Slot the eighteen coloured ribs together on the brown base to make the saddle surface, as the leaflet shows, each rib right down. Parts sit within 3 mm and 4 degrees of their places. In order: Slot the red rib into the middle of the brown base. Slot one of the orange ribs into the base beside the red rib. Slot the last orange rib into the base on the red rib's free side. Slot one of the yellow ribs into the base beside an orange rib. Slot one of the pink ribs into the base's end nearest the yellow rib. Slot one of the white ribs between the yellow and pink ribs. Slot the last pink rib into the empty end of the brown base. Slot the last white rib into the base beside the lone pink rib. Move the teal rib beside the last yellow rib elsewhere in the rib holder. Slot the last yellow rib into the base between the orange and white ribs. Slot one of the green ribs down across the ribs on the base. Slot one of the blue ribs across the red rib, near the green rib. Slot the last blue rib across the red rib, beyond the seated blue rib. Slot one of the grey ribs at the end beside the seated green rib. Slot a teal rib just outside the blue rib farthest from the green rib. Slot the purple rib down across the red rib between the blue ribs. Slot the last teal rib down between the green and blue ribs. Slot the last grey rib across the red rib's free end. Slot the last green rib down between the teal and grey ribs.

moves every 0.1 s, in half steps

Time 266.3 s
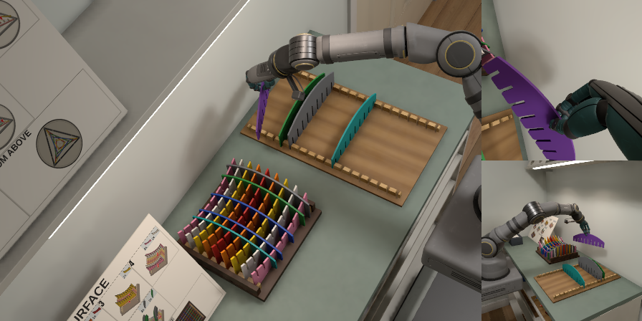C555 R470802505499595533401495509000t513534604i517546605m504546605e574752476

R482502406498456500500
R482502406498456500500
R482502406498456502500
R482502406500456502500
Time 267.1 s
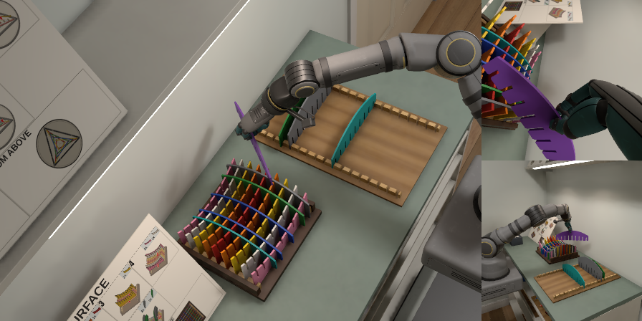C555 R463803472482595527410495457000t513534604i517546605m504546605e572756478

R482502406498456500500
R481502408500456500500
R481502408500456500500
R483502412500458500500
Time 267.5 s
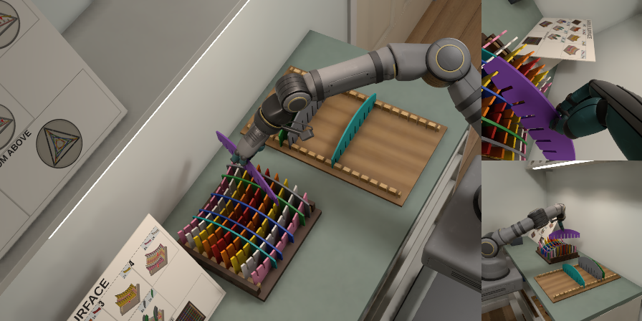C555 R459803455476595521424495435000t513534604i517546605m504546605e566761476

R485502421498462500500e462534487
R488504434498468502500e466530488
R489508446498474502500e472528490
R493516459500482502500e475520490
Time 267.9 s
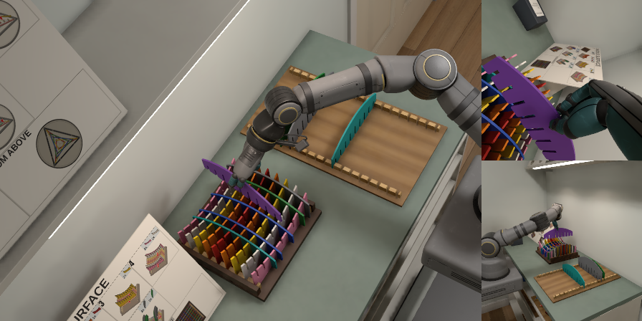C555 R457804442472595515439495421000t513534604i517546605m504546605e560766474

R494522472500486500500
R497518485
R499510494
hold
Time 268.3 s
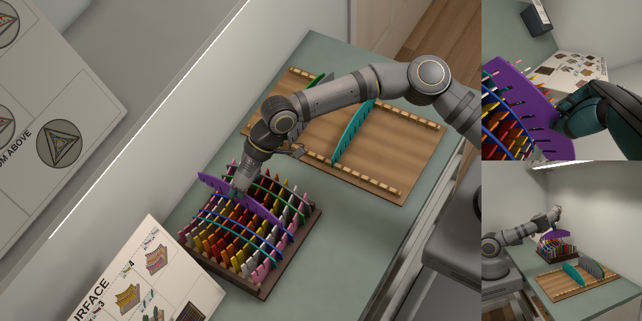C555 R456808438471595514444495417000t513534604i517546605m504546605e558768473

hold
hold
R502512502498496502500
R501528504498492502500
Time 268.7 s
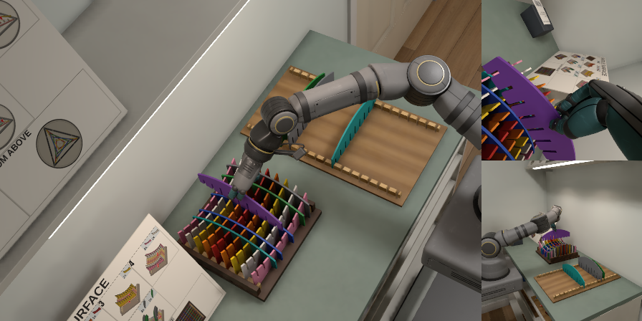C555 R456809438471595513446494416000t513534604i517546605m504546605e558769473

R501542506496490501500
R501546506496490501500
R501544504
R502540502t501509497i500493497
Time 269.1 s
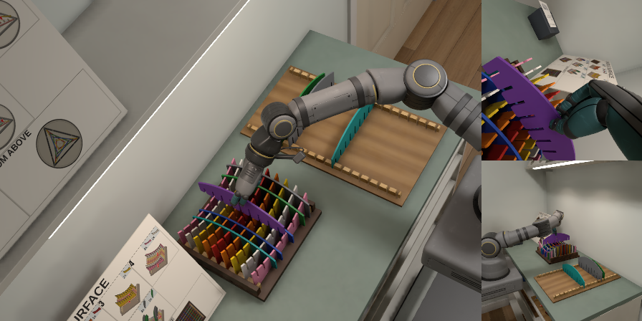C555 R456817438469595509450492414000t513534604i517546605m504546605e557774475

R502536500
R502534500
R500532502
R500532502
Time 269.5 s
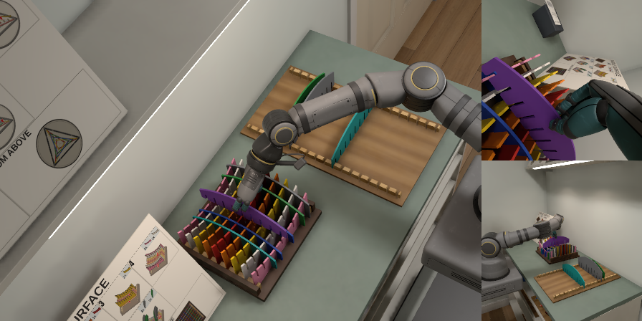C555 R456823438469595509450492414000t513533604i518545605m504546605e557776476

R500530500
R502526500
R502518500
hold
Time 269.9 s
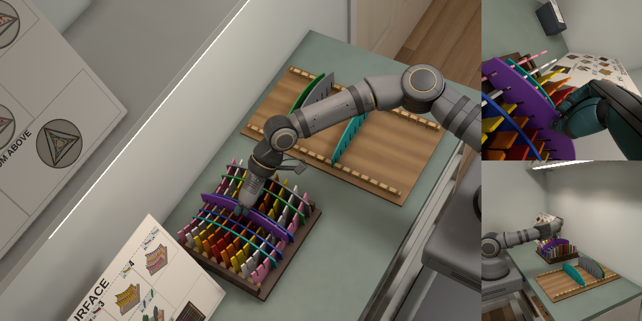C555 R456828438469595509450492414000t513533604i518545605m504546605e557778476

hold
hold
hold
R502500500502504500500
R502502500502508500500
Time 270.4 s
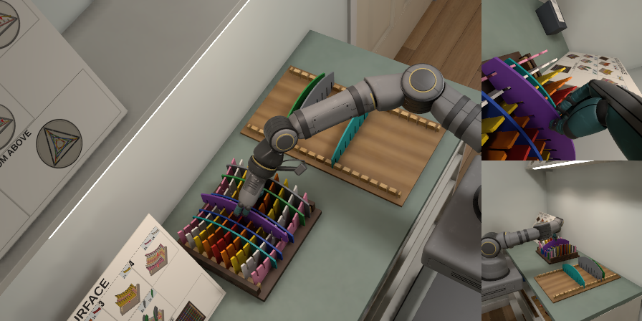C555 R456828438469595510449493414000t513533604i518545605m504546605e557778476

R502506500e500502502
R500508502e498508502
R500510500
R500512500
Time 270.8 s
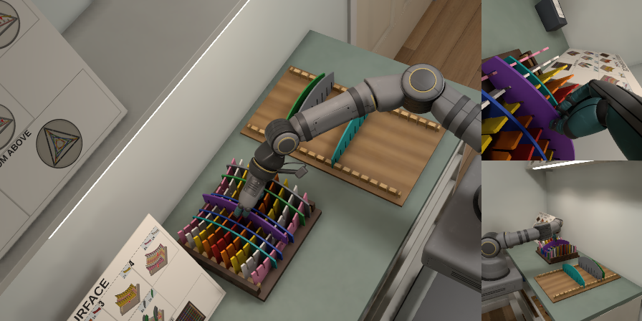C555 R456830438470595511447493416000t513533604i518545605m504546605e557779476

R502512500
R502510500
R502510502
R500510502
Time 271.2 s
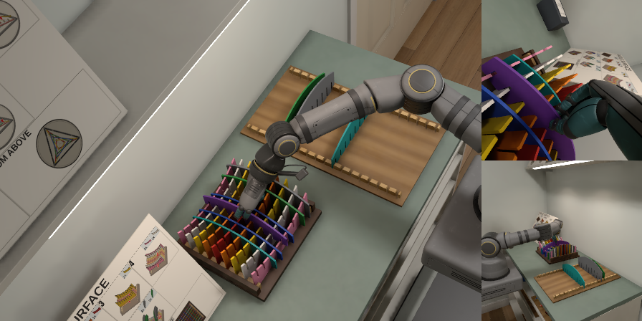C555 R456832438470595511447493415000t513533604i518545605m504546605e557779477

R500510500
R500510500
R502512500
R502512502
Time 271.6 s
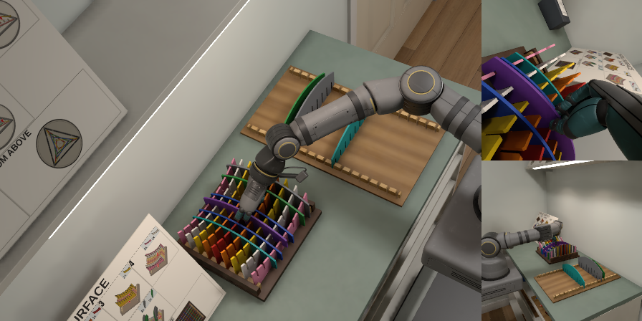C555 R456834438470595511447493415000t513533604i518545605m504546605e557780476

R502512502
R502510502
R500506500
hold
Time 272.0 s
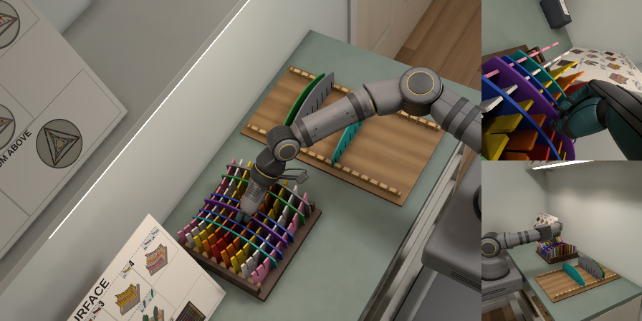C555 R456836438470595511447493415000t513533604i518545605m504546605e557781477

hold
hold
Rt500505498i500497499m500498499
Rt500501500i500500501m500500501
Rt500499500i500501500m500501500
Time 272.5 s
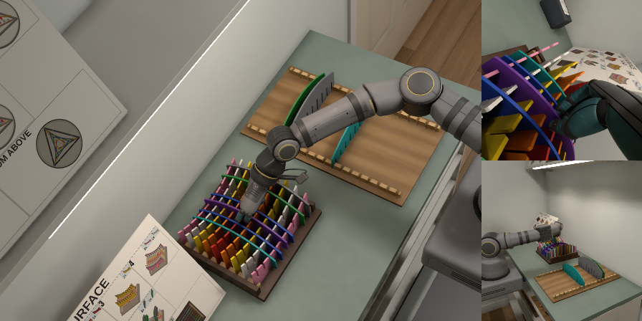C555 R456836438470595511447493415001t512532605i518546606m504546605e557781476

Rt500499500i500502500m500502500
Rt500498500i500502500m500503500
Rt500498500i500503500m500504500
Rt500497499m500505500
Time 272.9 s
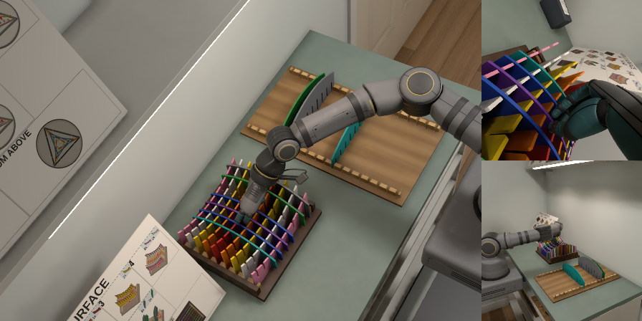C555 R456836438470595511447493415006t512530605i518549605m504549605e557781476

Rm500505500
Rt500498500i500501500m500502500
hold
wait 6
Re502510502
